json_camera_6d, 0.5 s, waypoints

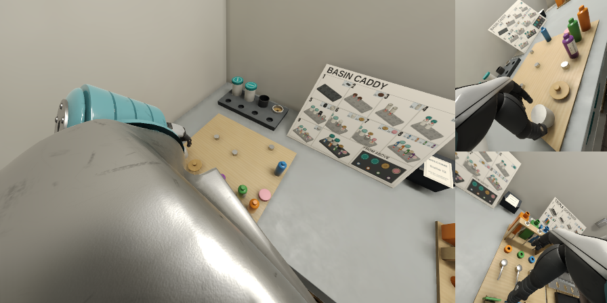R 536 319 190, 1 57 82, 83 -47 31, 96, tips 15 -12 123, 21 106 124, 4 106 125. L -185 -16 586, 0 57 82, -91 33 -23, 35, tips 15 -12 124, 15 -81 126, 6 -43 74. Base. Camera 539, 0 -57 -82
{"right": {"position": [0.536, 0.319, 0.190], "rotation": [-0.564, -0.678, 0.471, 0.825, -0.470, 0.312], "gripper": 0.096, "thumb": [0.015, -0.012, 0.123], "index": [0.021, 0.106, 0.124], "middle": [0.004, 0.106, 0.125]}, "left": {"position": [-0.185, -0.016, 0.586], "rotation": [0.407, 0.754, -0.516, -0.913, 0.334, -0.234], "gripper": 0.035, "thumb": [0.015, -0.012, 0.124], "index": [0.015, -0.081, 0.126], "middle": [0.006, -0.043, 0.074]}, "base": [0.000, 0.000, 0.000]}

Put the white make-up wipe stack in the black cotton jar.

{"right": {"position": [0.536, 0.319, 0.190], "rotation": [-0.564, -0.678, 0.471, 0.825, -0.470, 0.312], "gripper": 0.096, "thumb": [0.015, -0.012, 0.123], "index": [0.021, 0.106, 0.124], "middle": [0.004, 0.106, 0.125]}, "left": {"position": [-0.185, -0.006, 0.600], "rotation": [0.407, 0.755, -0.515, -0.913, 0.332, -0.236], "gripper": 0.022, "thumb": [0.015, -0.020, 0.124], "index": [0.015, -0.071, 0.126], "middle": [0.006, -0.043, 0.074]}, "base": [0.000, 0.000, 0.000]}
